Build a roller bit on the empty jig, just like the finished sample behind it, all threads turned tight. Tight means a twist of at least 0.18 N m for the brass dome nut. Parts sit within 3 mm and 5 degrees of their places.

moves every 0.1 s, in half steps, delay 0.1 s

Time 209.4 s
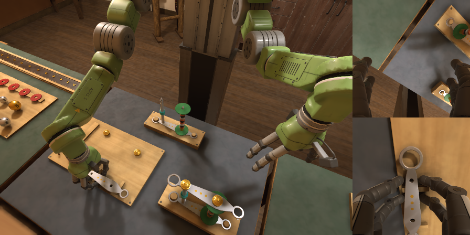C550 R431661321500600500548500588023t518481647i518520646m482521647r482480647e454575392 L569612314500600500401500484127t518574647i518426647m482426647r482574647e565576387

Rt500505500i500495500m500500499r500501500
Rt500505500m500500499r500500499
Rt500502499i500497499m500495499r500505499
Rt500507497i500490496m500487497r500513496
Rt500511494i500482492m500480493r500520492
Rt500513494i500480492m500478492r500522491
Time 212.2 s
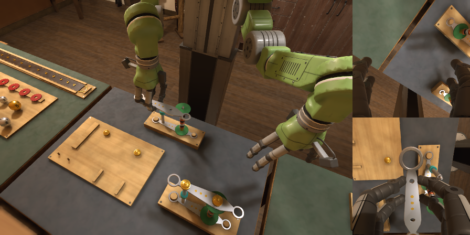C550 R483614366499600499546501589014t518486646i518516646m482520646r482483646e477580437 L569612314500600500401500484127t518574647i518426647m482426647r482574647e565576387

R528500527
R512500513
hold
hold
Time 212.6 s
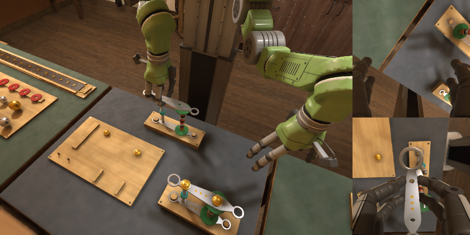C550 R488615371500600500546500589014t518486646i518516646m482520646r482483646e478578443 L569612314500600500401500484127t518574647i518426647m482426647r482574647e565577386

hold
R505506516499500498500
R512514529
R514526535499500496500
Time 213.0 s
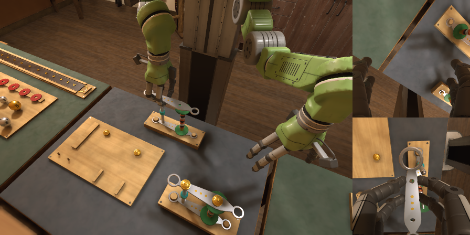C550 R489616373500600500546500589014t518486646i518516646m482520646r482483646e477579444 L569612314500600500401500484127t518574647i518426647m482426647r482574647e565577387

R513534533
R507530522
R502522509
R501518502
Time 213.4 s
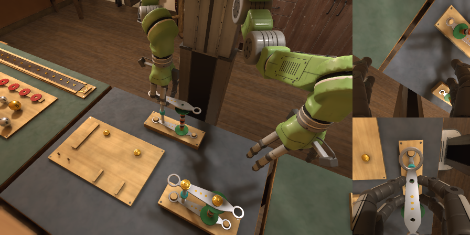C550 R491622378502600500546500589014t518486646i518516646m482520646r482483646e477585449 L569612314500600500401500484127t518574647i518426647m482426647r482574647e565577386

R500514500
hold
R500500503
hold
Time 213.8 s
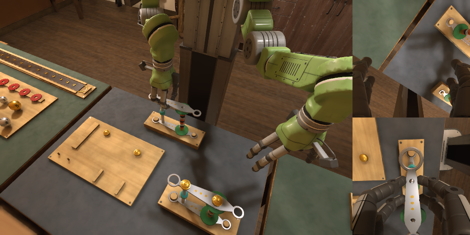C550 R491625377502600500546499589014t518486646i518516646m482520646r482483646e477587450 L569612314500600500401500484127t518574647i518426647m482426647r482574647e565577386

R498498504
Rt500511495r500520492
R500500503t500502500i500491498m500489497r500510497
Rt500481506i500513504m500513505r500486505
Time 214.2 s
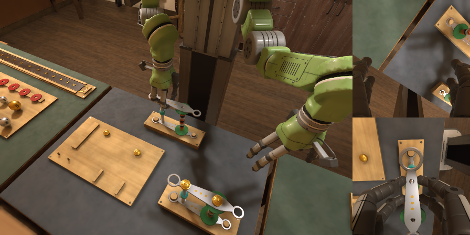C550 R491625378502600500546499589014t518486646i518516646m482520646r482483646e477587450 L569612314500600500401500484127t518574647i518426647m482426647r482574647e565577386

Rt500458506i500536506m500533505r500466505
Rt500450502i500549503m500549501r500455503
Rt500463497i500542498m500540497r500461498
Rt500478494i500529494m500526494r500471494
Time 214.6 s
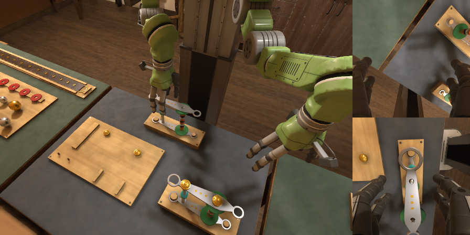C550 R491625378502600500546499589096t518442652i518553652m482556652r482447652e477587450 L569612314500600500401500484127t518574647i518426647m482426647r482574647e565577386

Rt500488496
hold
hold
R498482501500498500500t500502500i500499500m500499500r500500499
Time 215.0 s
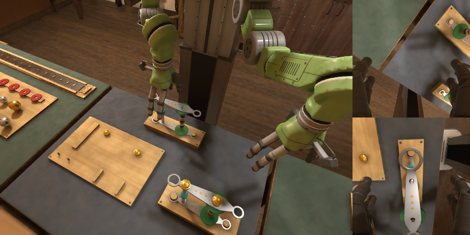C550 R491625378502600500546499589126t518425647i518574647m482573647r482426647e477587450 L569612314500600500401500484127t518574647i518426647m482426647r482574647e565577386

R497466500500496500500t500509500i500493500m500493500r500506500
R488464487500490500500t500513500i500488500m500488500r500512500
R477472472500482500500t500511500i500489500m500488500r500512500
R467482457498472501500t500508500i500490500m500489500r500511500
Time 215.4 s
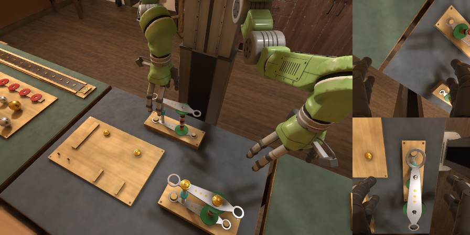C550 R489619375502600500541499591113t518436647i518564647m482564647r482435647e477583448 L569612314500600500401500484127t518574647i518426647m482426647r482574647e565577386

R462490446498466501500t500505500i500489500m500489500r500511500
R459496443498464501500t500504500i500489500m500489500r500511500
R459498446498462501500t500505500i500489500m500489500r500511500
R462506453498464501500t500507499i500489498m500489496r500511497
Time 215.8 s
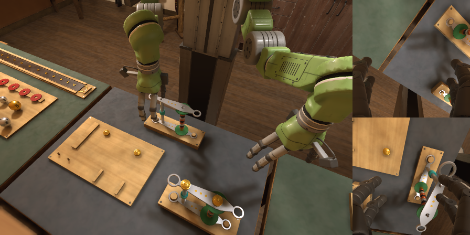C550 R481618363502600501516499599093t518443647i518552647m482551647r482448647e477578438 L569612314500600500401500484127t518574647i518426647m482426647r482574647e565577386

R467516463498466501500t500508499i500489494m500488492r500511493
R474532472498466501500t500509499i500488488m500488486r500512487
R480546480498464501500t500509497i500488485m500488487r500512486
R484558485498464501500t500509494i500489489m500489491r500511490
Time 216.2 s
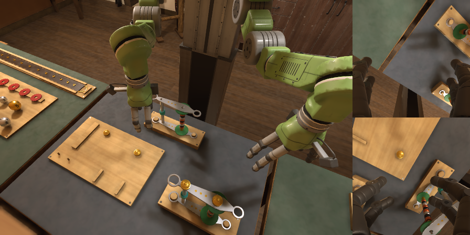C550 R474623355501600501489499599068t518453646i518537639m482535636r482464638e475578430 L569612314500600500401500484127t518574647i518426647m482426647r482574647e565577387

R483562488497464500500t500509491i500492495m500496497r500504496
R486566491497464500500t500510488i500497499m500497499r500503499
R487568492496464501500t500511490i500497500m500498500r500503500
R487570492497464502500t500509494
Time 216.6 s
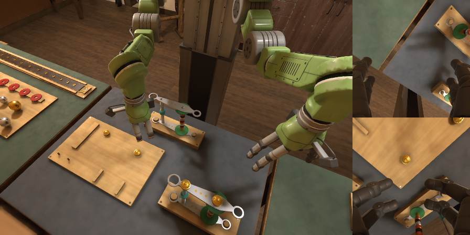C550 R471639351501600501459499591044t518468633i518528631m482528631r482471631e474584428 L569612314500600500401500484127t518574647i518426647m482426647r482574647e565577387

R488572494498462501500t500503501i500497499m500497499r500502499
R488572494498464501500t500498504i500493498m500493498r500507498
R489568496497468500500t500497500i500500499m500499500r500501500
R492550499497476500500t500501497i500501501m500501501
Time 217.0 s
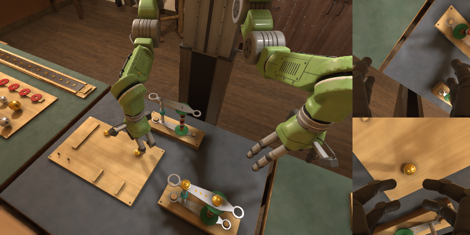C550 R468653350500600501439499579037t518470634i518523630m482523630r482476630e474587427 L569612314500600500401500484127t518574647i518426647m482426647r482574647e565577387

R494530499497484500500i500503501m500503501
R497514502
R498504504500498500500t500503499
R500500503
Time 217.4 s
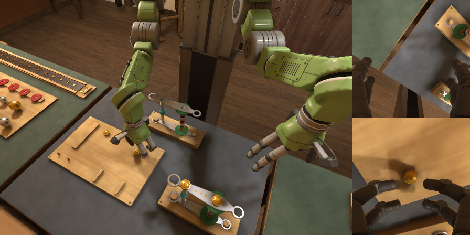C550 R467659349500600500431500572038t518472631i518525631m482526631r482474631e473589426 L569612314500600500401500484127t518574647i518426647m482426647r482574647e565577387

Rt500502500
R500500503500498500500e500512500
R500506503500494500500e500514500
R498514504500490500500e500508500
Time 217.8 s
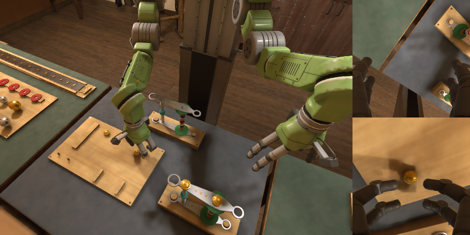C550 R467659349500600500430500571036t518474631i518526631m482526631r482474631e473590426 L569612314500600500401500484127t518574647i518426647m482426647r482574647e565577387

R498522504498486501500e500504500
R498528507498484501500e500506500
R499524506500490500500
R500514503
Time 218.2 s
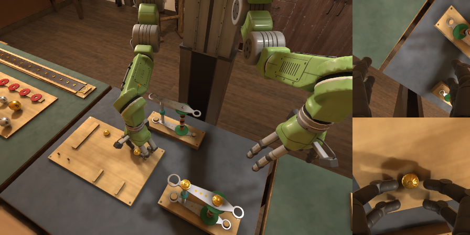C550 R467665350500600500423500564036t518474631i518526631m482526631r482474631e473592426 L569612314500600500401500484127t518574647i518426647m482426647r482574647e565577387

R500506503
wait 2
Rt500503500i500497500m500497500r500502500
Rt500505500i500495500m500495500r500505500
hold
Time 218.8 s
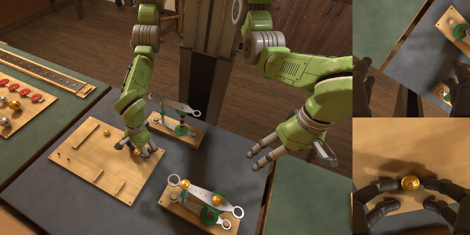C550 R467666350500600500423500564035t518474631i518525630m482525630r482475630e473592426 L569612314500600500401500484127t518574647i518426647m482426647r482574647e565577387

Rt500503500i500495500m500495500r500505500
Rt500502500i500495500m500495500r500505500
Rt500502500i500495500
Rt500503500i500495500m500495500r500504500
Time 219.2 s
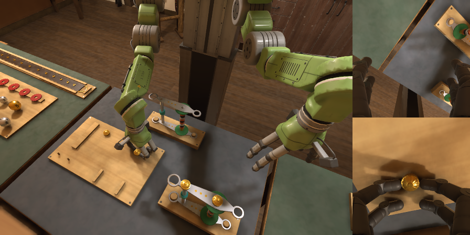C550 R467666350500600500423500564024t518479630i518519630m482519630r482481630e473592426 L569612314500600500401500484127t518574647i518426647m482426647r482574647e565577386

Rt500498500i500501500m500495500r500504500
Rr500504500
Rm500495500r500504500
Rm500496500r500504500
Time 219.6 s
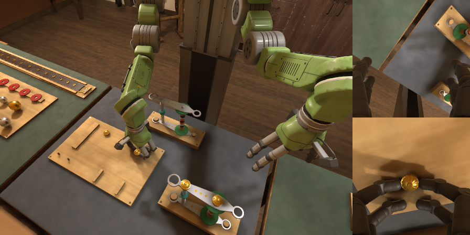C550 R467666350500600500423500564024t518478630i518518630m482514630r482485630e473592426 L569612314500600500401500484127t518574647i518426647m482426647r482574647e565577386

Rm500496500r500504500
Rm500496500r500504500
Rm500496500r500504500
Rm500496501r500504501
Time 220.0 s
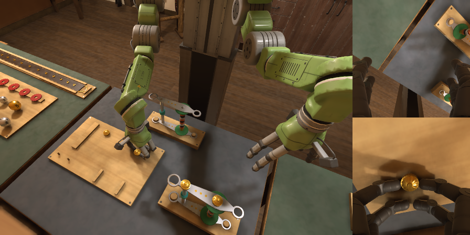C550 R467666350500600500423500564025t518478630i518519630m482510630r482489630e473592426 L569612314500600500401500484127t518574647i518426647m482426647r482574647e565577386

Rm500496501r500504501
Rt500503500m500499500r500502500
Rt500506499i500496499m500497498r500503498
Rt500508499i500493498m500495497r500505497
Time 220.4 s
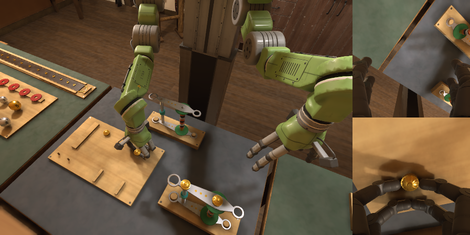C550 R467666350500600500423500564025t518478630i518519630m482506631r482493631e473592426 L569612314500600500401500484127t518574647i518426647m482426647r482574647e565577386

Rm500495497
Ri500493498
hold
hold
Rt500504498
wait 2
R500484503500498500500
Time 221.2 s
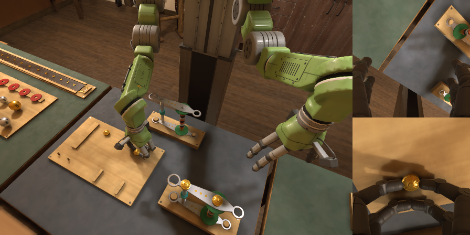C550 R467666350499600500423500564021t518482630i518518631m482506630r482493630e473592426 L569612314500600500401500484127t518574647i518426647m482426647r482574647e565577386

R501462504500496500500
R505436514499486498500
R509420526500474500500
R511412532500466500500
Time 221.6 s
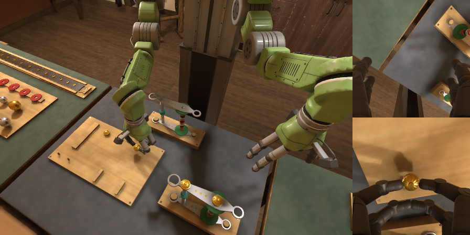C550 R468656352500600499418500558021t518482631i518519631m482506630r482493630e473591428 L569612314500600500401500484127t518574647i518426647m482426647r482574647e565577386

R512412536502464499500
R512416536503462500500
R514418535503462500500
R515422536502462499500
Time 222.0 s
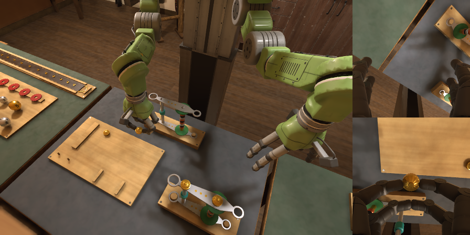C550 R471638359500600499406500533021t518482631i518519631m482506630r482493630e474585435 L569612314500600500401500484127t518574647i518426647m482426647r482574647e565577386

R516426541500462500500
R519434546501460502500e504476529
R523444550503460500500e504488532
R527466560502462499500e504498542
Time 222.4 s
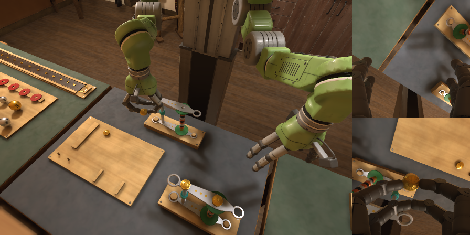C550 R475623368499600499400499505021t518482631i518519631m482506630r482493630e475579442 L569612314500600500401500484127t518574647i518426647m482426647r482574647e565577386

R533484567502464499500e503504553
R536496571503464500500e501506557
R535502569503466500500e497506555
R525504554503474500500e497506542
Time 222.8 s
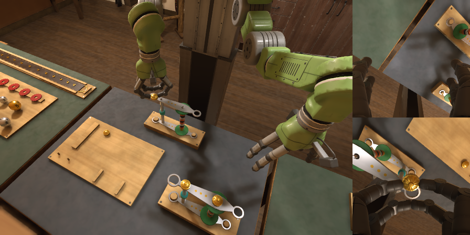C550 R483619383500600499403499475021t518482631i518519631m482506630r482493630e475580457 L569612314500600500401500484127t518574647i518426647m482426647r482574647e565577386

R517504535502484499500e496508525 Le500498500
R508502517
hold
hold
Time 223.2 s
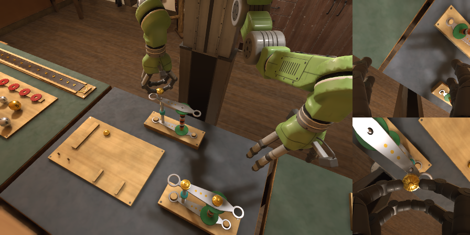C550 R485620387500600500405500468021t518482631i518519631m482506630r482493630e475581460 L569612314500600500401500484127t518574647i518426647m482426647r482574647e565577386

hold
R504508495
R506516488
R506520488
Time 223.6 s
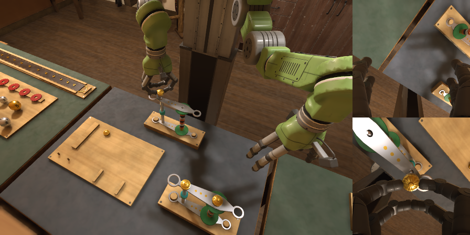C550 R485621386500600500405500468021t518482631i518519631m482506630r482493630e475581460 L569612314500600500401500484127t518574647i518426647m482426647r482574647e565577386

R504518492
R502514499e500500500
R500510503
hold
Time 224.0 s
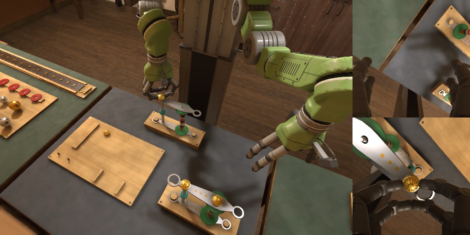C550 R486625384500600500405500469021t518482631i518519631m482506630r482493630e475583458 L569612314500600500401500484127t518574647i518426647m482426647r482574647e565577386

hold
hold
hold
R507502502500546500500t500506498i500490496m500492496r500507496
R514500505500592500500t500507497i500489495m500491495r500509495e500510497
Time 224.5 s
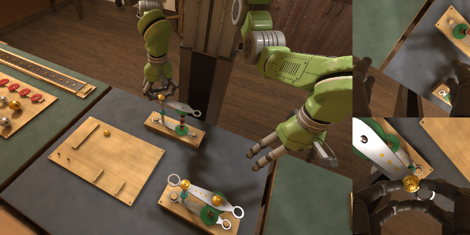C550 R486625384500600500404500472021t518482630i518519631m482506630r482493630e475584458 L569612314500600500401500484127t518574647i518426647m482426647r482574647e565577386

R516500501500610500500e501506494
R516500498500612500500e501502492
R514500495500612500500e502500489
R510500493500612500500e503500488
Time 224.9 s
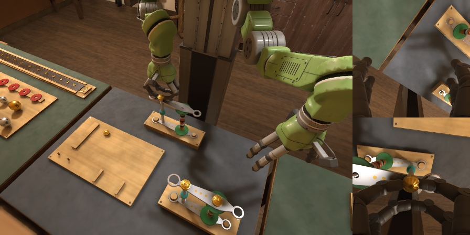C550 R489625384500600500409500542020t518482630i518518631m482505630r482494630e476585457 L569612314500600500401500484127t518574647i518426647m482426647r482574647e565577386

R507500490500612500500e502500486
R504500489500612500500e504498485
R500500487499612498500e504498485
R498500487499612498500e502498486
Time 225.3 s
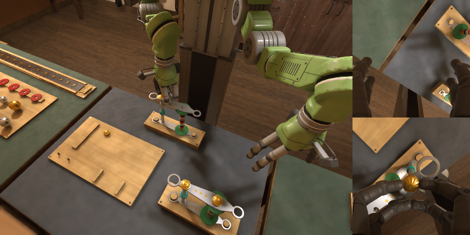C550 R491625381500600500471500596020t518482631i518518631m482505630r482494630e476584454 L569612314500600500401500484127t518574647i518426647m482426647r482574647e565577386

R494498489500612500500e502500486
R490500490500612500500e502502486
R487500490499612498500e500500490
R485498494499612498500e500498493
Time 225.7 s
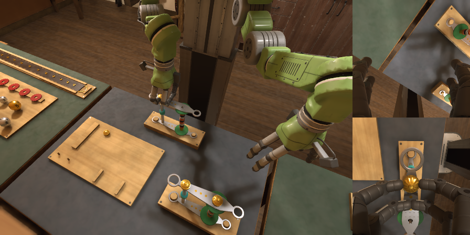C550 R491625378500600500551500586020t518482631i518518631m482505630r482494630e477584451 L569612314500600500401500484127t518574647i518426647m482426647r482574647e565577386

R483498498500610500500e501502494
R482500499500612500500e499502496
R481500502500612500500e498500501
R482498506500612500500e498500504
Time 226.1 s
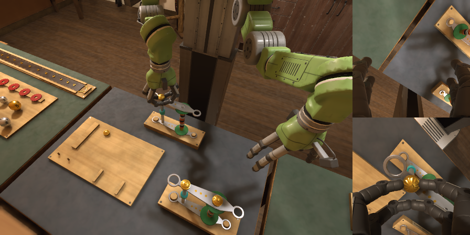C550 R488625376500600500598500520020t518482630i518518631m482505630r482494630e477584449 L569612314500600500401500484127t518574647i518426647m482426647r482574647e565577387

R483498510500612500500e498498507
R484500512500612500500e497500510
R485500514498612501500e497502512
R489498516497612500500e498500514
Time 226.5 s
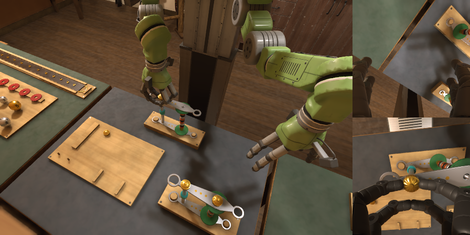C550 R485625377500600500580500440020t518483631i518518631m482505630r482494630e476584451 L569612314500600500401500484127t518574647i518426647m482426647r482574647e565577387

R493498518499612498500e498500514
R497498520500612500500e500502513
R500498520500612500500e498504511
R503498518500610500500
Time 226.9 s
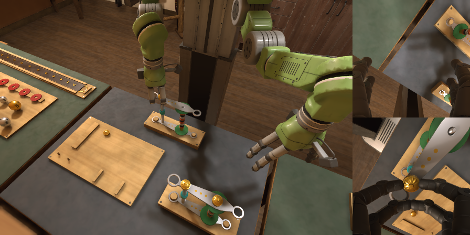C550 R483625381499600500498500400020t518482631i518518631m482505630r482494630e476585455 L569612314500600500401500484127t518574647i518426647m482426647r482574647e565577386

R508500517500610500500
R508498514499604498500t500505497i500492496m500493496r500507496
R506498508499566498500t500502499i500497499m500498499r500502499
Rt500499500i500501500m500501500r500499500
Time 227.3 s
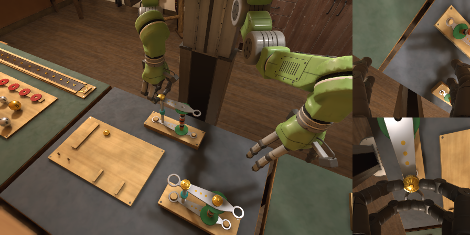C550 R484625384500600500433500425020t518482631i518519631m482505630r482494630e476589456 L569612314500600500401500484127t518574647i518426647m482426647r482574647e565577386

Ri500501500
Rt500498500i500501500m500502500r500498500
R500500503500500500500t500497500i500502500m500502500r500498500
Rt500494500i500505499m500507500r500493500
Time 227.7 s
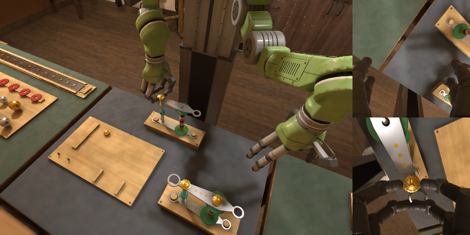C550 R484625384500600500426500433025t518481631i518521632m482507630r482492630e476589456 L569612314500600500401500484127t518574647i518426647m482426647r482574647e565577386

Rt500492500i500509498m500516500r500485500
R500498503t500496500i500506499
Rt501500500i500502500m500511500
Rt500502500i500498500
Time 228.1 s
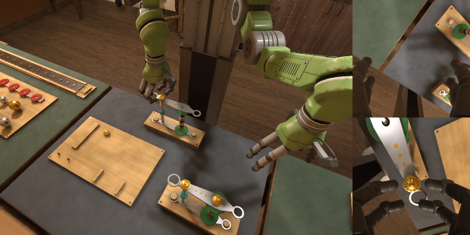C550 R484625384500600500426500433038t518474631i518528630m482522630r482478630e476589456 L569612314500600500401500484127t518574647i518426647m482426647r482574647e565577386

Ri500496500
hold
hold
hold
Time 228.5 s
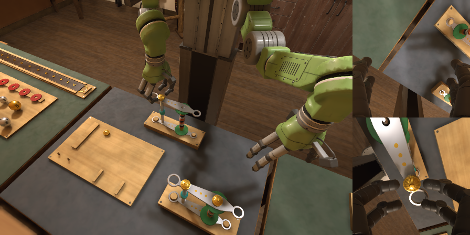C550 R484625384500600500426500433033t518476631i518525630m482524630r482476630e476589456 L569612314500600500401500484127t518574647i518426647m482426647r482574647e565577386

R495496496500452500500
R489494488500406500500e499474496
R490496487500390500500
R495498486500388500500
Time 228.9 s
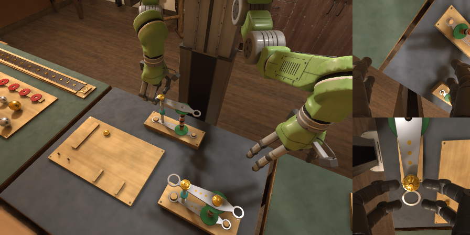C550 R483624381500600500473500404033t518476631i518524630m482524630r482476630e476585455 L569612314500600500401500484127t518574647i518426647m482426647r482574647e565576387

R499500486498388501500
R502498486498388501500
R506500488500386500500e502492486
R510500490500386500500e502498486
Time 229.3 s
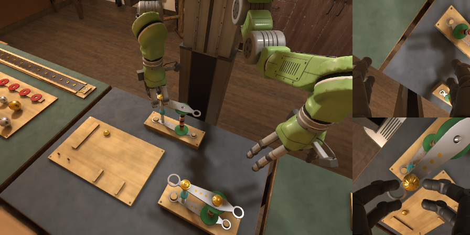C550 R483624378500600500545500411033t518476631i518524630m482524630r482476630e476582453 L569612314500600500401500484127t518574647i518426647m482426647r482574647e565576387

R513498490500388500500e503500488
R515498494500388500500e502500489
R516500498500388500500e502500493
R516498501500388500500e502500496
